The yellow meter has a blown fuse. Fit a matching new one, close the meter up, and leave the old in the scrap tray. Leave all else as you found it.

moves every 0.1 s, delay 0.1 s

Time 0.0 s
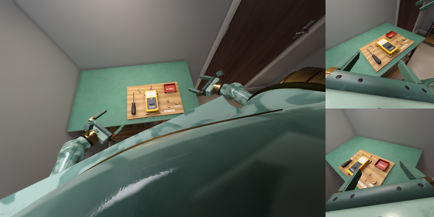C565 R549639358433544559565498576110e612584265 L435637302540546579576532443110e407598187

hold
B500500495
B499500483
B498501467
B498501452
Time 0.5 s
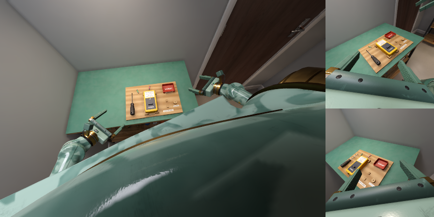C566 R549639358433544559565498576110e612584267 L435637302541546579576531443110e408598185

B498501442
B498501435
B497501433
B497501437
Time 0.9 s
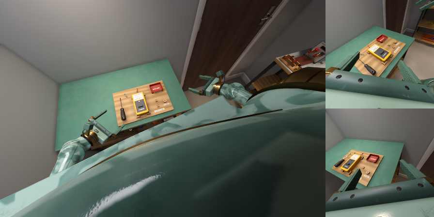C565 R549639358433544559565498576110e611584268 L435637302541546579576531443110e408598184

B498501445
B498501458
B499500472
B500500488
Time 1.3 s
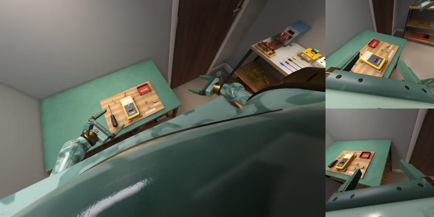C565 R549639358433544559565498576110e612584267 L435637302540546579576531443110e408598186

hold
hold
hold
hold
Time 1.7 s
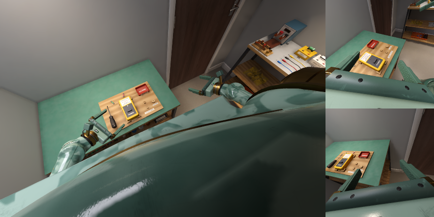C565 R549639358433544559565498576110e612584265 L435637302541546579576531443110e407598187

hold
hold
R500504500e500503500 L500504500e497502501
R500510500e501509501 L500510500e495508501
R500516500e501516501 L500516500e494515501
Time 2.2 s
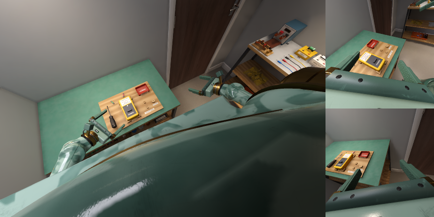C565 R549639357433544559565498576110e612583265 L435637302541546579576531443110e407597187

R500522500e500521500 L500522500e494518501
R500527500e496525499 L500527500e495519502
R500524500e497523500 L500524500e496519502
R500521500e499521500 L500522499e497519501
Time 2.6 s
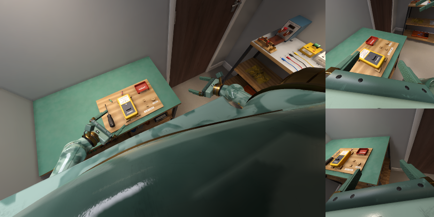C565 R549641357433544559566498576110e612583265 L436639301540546579576531443110e405596187

R500520499e500519501 L499520500e498519500
R500520499e500519501 L499519500e498519501
R500520500e500519500 L500519500e497519501
R500520500e500520500 L500521500e498519501
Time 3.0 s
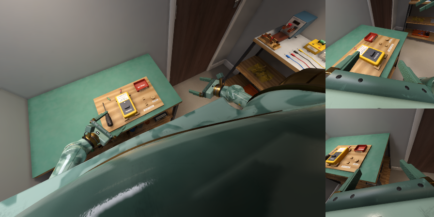C565 R549641356433544559565498576110e612583264 L436638300540546579576531443110e404595186

R500518500e500518500 L500519500e498519500
R500519500e500519500 L500519500e498519500
R500518500e501518501 L500517500e498519500
R500513500e504513502 L500512500e498518499
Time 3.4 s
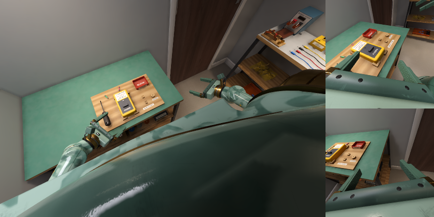C565 R550641354433544559566498576110e612583262 L436638299540546579576531443110e404594185

Re503507501 Le498510499
hold
hold
hold
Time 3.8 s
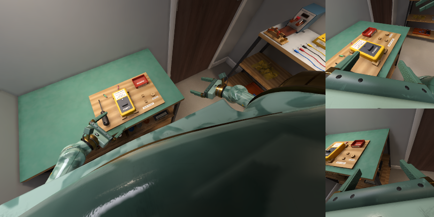C565 R550639354433544559565498576110e614582262 L437636298540546579576532443110e403595184

L500501500
hold
hold
Re502500501 L500499500e500503499
R500499500e505500502 Le500506498
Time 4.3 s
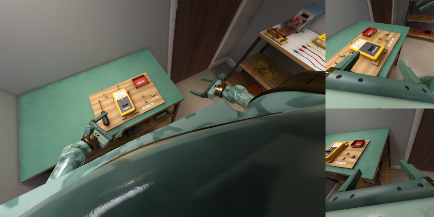C565 R550639354433544559565498576110e614582262 L437636298540546579576531443110e403595184

Re507500503 Le500509498
Re507501503 Le500511498
Re508501503 Le500513498
Re509500504 Le499514498
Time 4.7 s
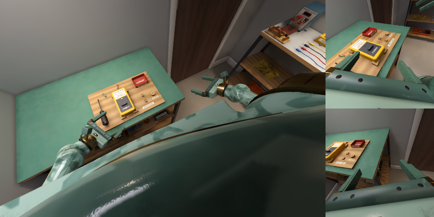C565 R551635353433544559566498575110e617578262 L437632297540546579576531443110e404595183

Re509500505 Le498516498
Re509500505 L500499500e498517499
Re508500505 Le498517499
Re507501504 Le497517500
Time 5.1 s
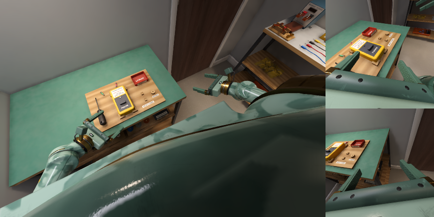C565 R552627351433545559566498575110e622570263 L438624295540546579576531443110e404593180

Re506501503 L500499501e496517501
Re506501503 Le496517501
R499500499e505501503 Le496517501
Re504502502 L500500500e496517501
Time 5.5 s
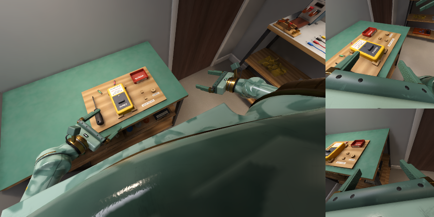C565 R553618349433545559566498575110e626561262 L439615293540546579576532443110e404592178

Re503502501 Le495516502
R500500500e502502501 Le496514502
Re501503500 L500500500e497511502
Re500503500 Le497508502
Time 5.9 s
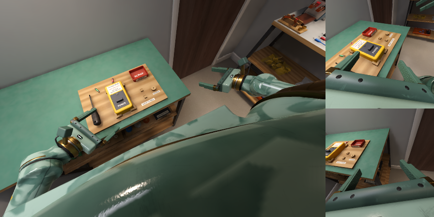C565 R554609346433545559566498575110e629553261 L441607290541546579576532443110e403591176

R500501500 L500501500
hold
hold
hold
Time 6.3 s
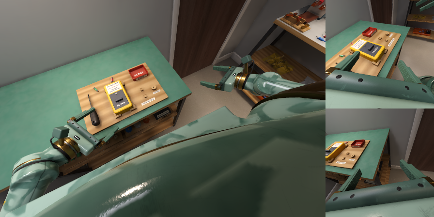C565 R555607345433544559566498575110e629551260 L441605289541546579576532443110e403590176

L500500500
hold
hold
L500500501502502504460
L499501502503505510460
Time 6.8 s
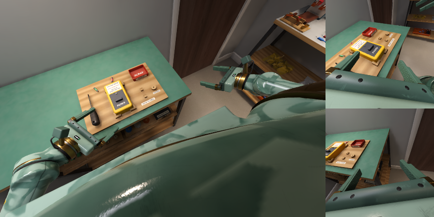C565 R555607345433544559566498575110e629551260 L441605289541546579575532443105e403590176

L498501503505509517461
L498501505508513524500
L497501506509515529500
L497502506509517532500
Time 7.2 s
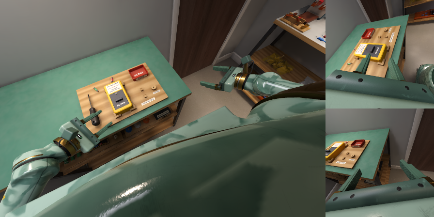C565 R555607345433544559566498575110e629551260 L440605291538550578552558437050e399589179

L496503506509518533500
L495503505509518533500
L496503505508518532500
L496504505507518532500
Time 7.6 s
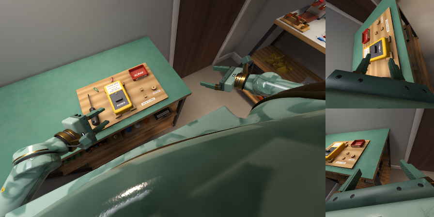C565 R555607345433544559566498575110e629551260 L438606294532557576499580440050e392587186

L495504505507518533500
L494504504507519533500
L494504503506519533500
L494504503505519534500
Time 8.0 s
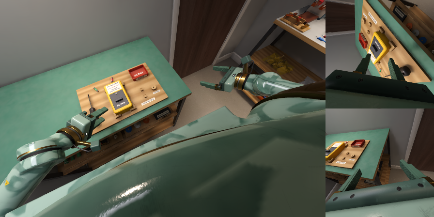C565 R555607345433544559566498575110e629551260 L436608296523562575444571457050e388585192

L494503503504519533500
L494503503503519533500
L494504502503519533500
L494504501502519533500
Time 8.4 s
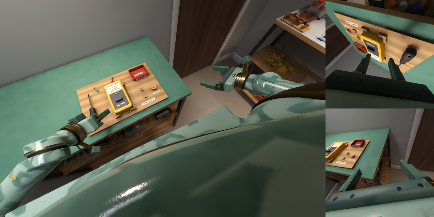C565 R555607345433544559566498575110e629551260 L433610297511566574407533484050e385584198

L493504501501518533500
L493503501500518533500
L492504500499519534500e494498513
L492504499498519533500
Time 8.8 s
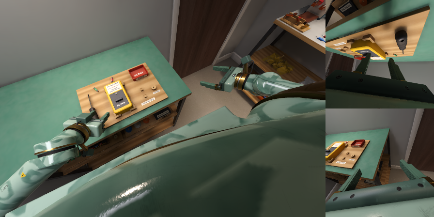C565 R555607345433544559566498575110e629551260 L430612298497567574402483512050e384583203

L492504499497519533500
L493504499497519533500
L493504499496518533500
L492504499495518534500
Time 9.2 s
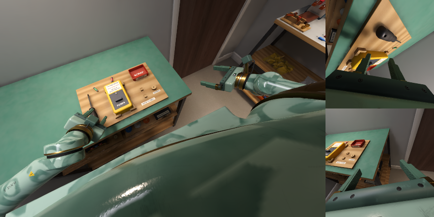C565 R555607345433544559566498575110e630551259 L427613297485565574430440539050e382581207

L492504499494518534500
L492504499494518533500e497496510
L491504499493518533500e496495510
L491503498492517533500e497496509
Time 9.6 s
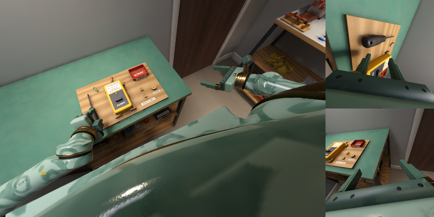C565 R555607345433544559566498575110e630551259 L423615297472560575482420558050e381581211

L492503498492517533500e498496509
L493503499492517534500
L493503499491516534500
L493503499491516533500
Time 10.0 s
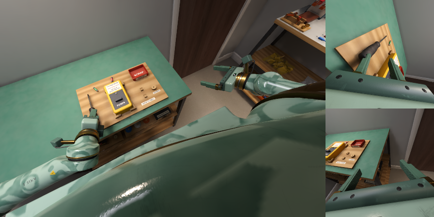C565 R555606345433544559566498575110e630550259 L420616297463552576538433564050e380579215

L493503500491516534500
L493503500491515533500e497494510
L494503500491514531500e497493510
L495502500493512528500e497494508
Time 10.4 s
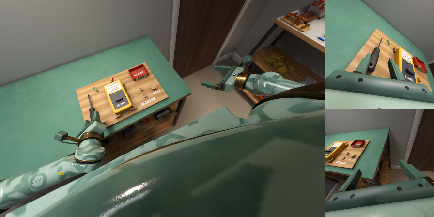C565 R555607345433544559566498575110e630551259 L417618297456542580577472557050e379577219

L496501500495509520500
L498501500496506512500
L499501499498503506500
hold
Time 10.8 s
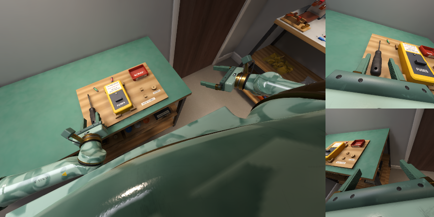C565 R555607345433544559566498575110e630551259 L415619297456536582588499548050e378575221

hold
hold
L498505503501499500500
L496511506502499501500
L495516508502500501500
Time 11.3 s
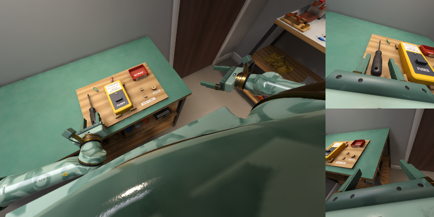C565 R555607345433544559566498575110e629551260 L415620297455535582588500548050e378575222

L495517508502500501500
L495514507
L497509504
L499504502
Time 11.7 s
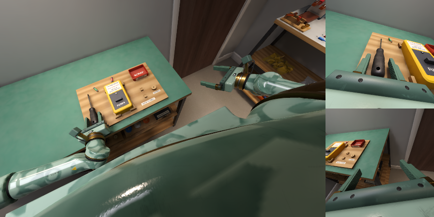C565 R555607345433544559566498575110e630551259 L412626301454532583588500548050e380578224

hold
L500500500
L500500500500500500460
L500500500500500500460
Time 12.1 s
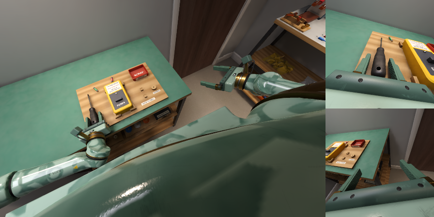C565 R555607345433544559566498575110e630551259 L412628301454532583588500548050e381578224

L500500500500500500460
L500500499500500500490
L500500499500500500490
L500500499500500500490
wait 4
L501493500498500499500
L501485500496500497500
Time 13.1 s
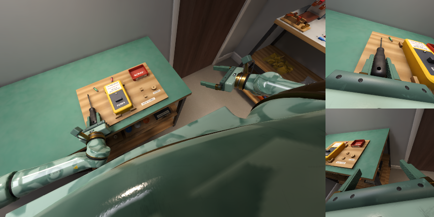C565 R555607345433544559566498575110e629551259 L412628301454532583588500548033e381578224

L502473501494499495500e490485501
L505464502492499493500e490483503
L509461503491497489500e493487505
L513462504492494484500e498492510
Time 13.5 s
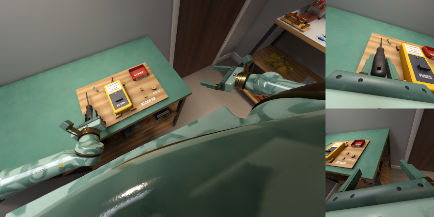C565 R555606345433544559566498575110e630551259 L414617301457543579587498549033e377572224

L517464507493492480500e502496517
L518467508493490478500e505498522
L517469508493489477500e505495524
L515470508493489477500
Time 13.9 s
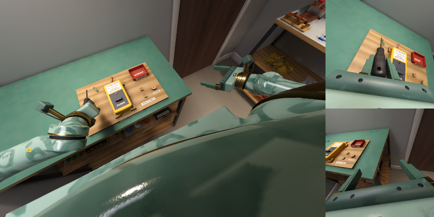C565 R555606345433544559566498575110e630550259 L420601304464564568578480560033e377569231

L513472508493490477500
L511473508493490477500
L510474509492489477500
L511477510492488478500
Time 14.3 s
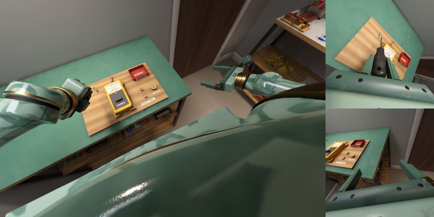C565 R555607345433544559566498575110e630551259 L426589307480581555557464574033e377563240

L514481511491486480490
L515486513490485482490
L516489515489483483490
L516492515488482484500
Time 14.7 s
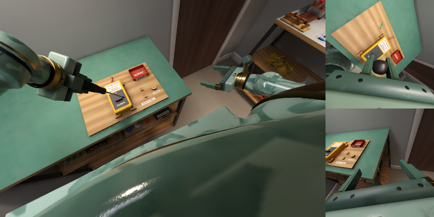C565 R555607345433544559566498575110e630551259 L432580312497591541528462588032e379554249

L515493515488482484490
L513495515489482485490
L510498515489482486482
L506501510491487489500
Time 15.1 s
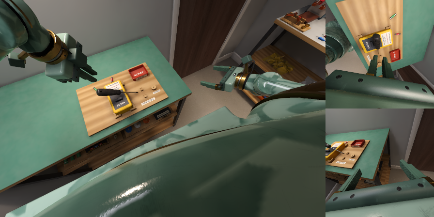C565 R555607345433544559566498575110e630551259 L438577319510597524494477597014e383548258

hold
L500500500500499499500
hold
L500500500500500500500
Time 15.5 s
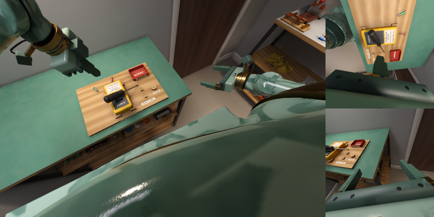C565 R555607345433544559566498575110e630551259 L440577322518597518480486597000e385547261

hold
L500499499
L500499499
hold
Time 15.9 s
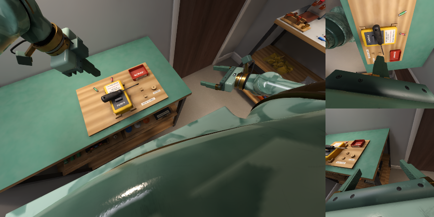C566 R555607345433544559566498575110e630551259 L440577322518597517480486597000e385547261

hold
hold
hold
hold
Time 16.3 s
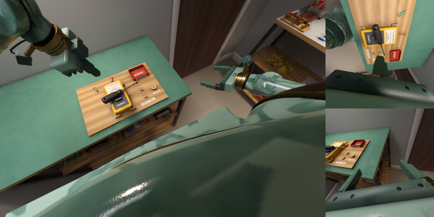C565 R555607345433544559566498575110e630551259 L440577322518597518480486597000e385547261

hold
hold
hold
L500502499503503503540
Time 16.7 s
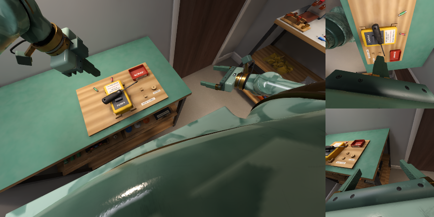C565 R555607345433544559566498575110e630551259 L440577322518597518480486597000e385547261

L499505499506508506540
L497509499511514510527
L495513499515519514500
L495515500518522516500
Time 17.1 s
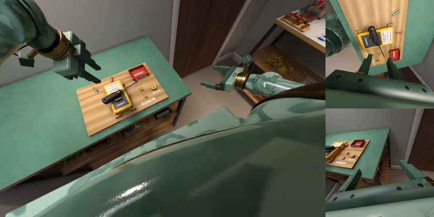C566 R555607345433544559566498575110e629551259 L439580322512596525494475597042e384550259

L496515500520525517500
L496515500520526518500
L496516500520526518500
L496515500521527517500
